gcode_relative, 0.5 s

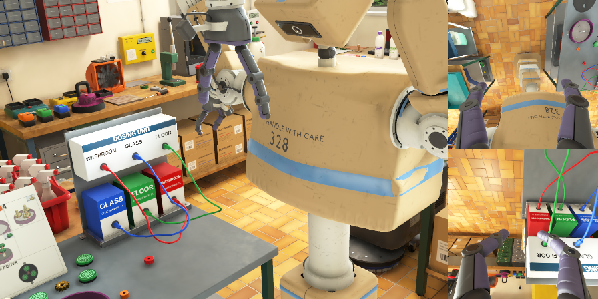R -139 -639 1148, 1 -42 -91, 100 2 0, 50, tips 0 -34 146, 0 33 147. L 340 65 1463, 0 0 -100, 0 -100 0, 126, tips 0 75 146, 0 -74 147. Base. Camera 820 631 1660, -59 -73 -35, -76 65 -7

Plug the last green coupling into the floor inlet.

T1 G91 G1 X-19.7 Y-3.2 Z10.6 A0.0 B0.0 C0.0 S50.1
T2 G91 G1 X-0.8 Y0.3 Z0.2
